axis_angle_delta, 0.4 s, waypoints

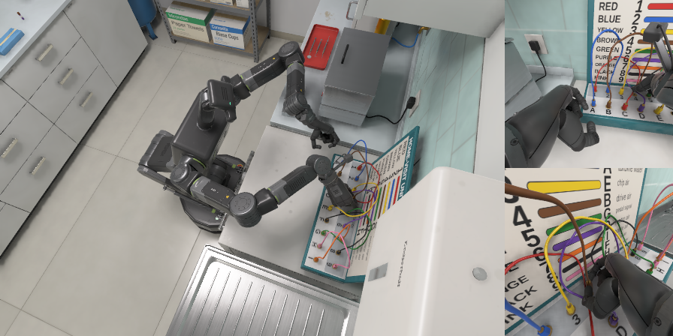R 746 -73 100, 51 30 -80, 54 -84 3, 1, tips 16 35 107, 19 57 109, 7 45 62, -10 44 56, -22 42 50. L 583 79 139, 28 -52 -81, -90 -44 -3, 14, tips 17 -26 106, 18 -68 108, 6 -43 74, -10 -40 66, -21 -39 60. Base. Camera 593 -551 1222, -21 38 -90, 93 36 -7

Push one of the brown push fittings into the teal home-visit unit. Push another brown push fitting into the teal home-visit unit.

right position: 0.1 -0.1 0.0; rotation: 0.72 -0.69 -0.11 0.1; gripper: 0.0; thumb: 0.4 1.4 -0.8; index: 0.1 -1.3 -0.8; middle: 0.0 0.1 -0.1; ring: 0.0 0.0 -0.1; little: 0.1 0.0 0.0
left position: 0.0 -0.2 0.0; gripper: 1.4; thumb: 0.0 0.0 0.0; index: 0.0 0.0 0.0; middle: -0.1 0.0 0.0; ring: 0.0 0.0 0.0; little: 0.1 0.0 -0.1
base: 0.0 0.0 0.0
